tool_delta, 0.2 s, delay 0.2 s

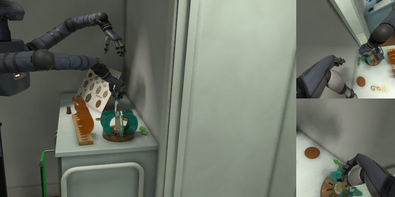R -148 449 1501, 6 100 1, 96 -6 26, 1, tips 15 38 124, 24 54 126, 7 55 126, -10 42 56, -22 42 51. L -196 230 1675, 1 100 0, -80 1 59, 96, tips 15 12 123, 21 -106 124, 4 -106 125, -13 -107 122, -28 -104 102. Base. Camera 1592, 1 28 96, 100 -5 0

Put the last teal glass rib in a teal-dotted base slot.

R501497537500500500499t502511496i499494497m499493497r500500501l500500500 L500500500t500500500r500500500 B500500500
